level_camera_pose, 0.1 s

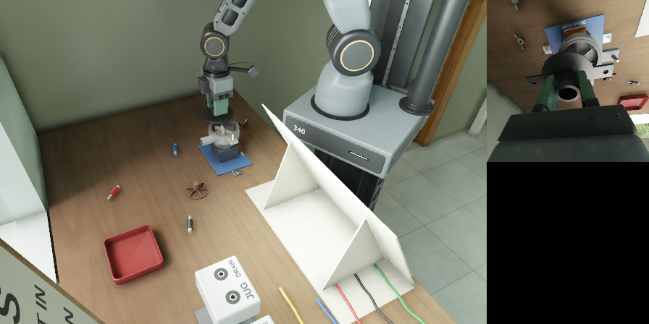R -67 558 871, -1 100 1, 44 1 -90, 34. Base. Camera 722, 1 66 75, 100 -1 0
R483639468499600501544501410034 B500500500

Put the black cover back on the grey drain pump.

R487641464499600500544500410000
